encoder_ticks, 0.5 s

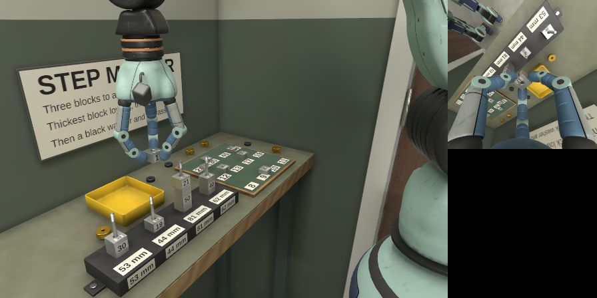R joints -23 8 109 -4 55 10, 385 163 155, 0 0 -100, 96 26 0, 24, tips 0 -20 146, 17 10 146, -17 10 146. Torso joints 271. Base. Camera 12 482 354, 54 -75 -38, -82 -58 -1
1784,2144,3294,2001,2670,2163,24,0,-20,146,17,10,146,-17,10,146,271,0,0,2048

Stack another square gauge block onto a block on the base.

1757,2193,3327,1995,2591,2204,10,0,-12,142,7,4,141,-7,4,141,271,0,0,2048
